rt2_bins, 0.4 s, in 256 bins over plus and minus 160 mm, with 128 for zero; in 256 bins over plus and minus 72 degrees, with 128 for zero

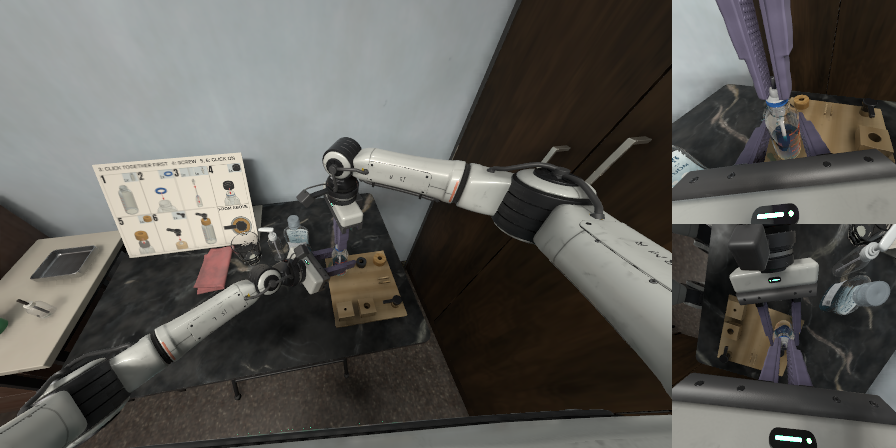R 518 -42 861, 0 0 -100, 96 28 0, 12. L 527 -59 775, 47 -77 -44, -85 -52 0, 47. Base. Head -4 48. Camera 149 -5 1348, 67 -4 -74, -7 -100 0

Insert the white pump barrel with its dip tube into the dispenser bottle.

0 128 128 127 128 128 128 207 128 128 128 128 128 128 174 128 128 128 128 128
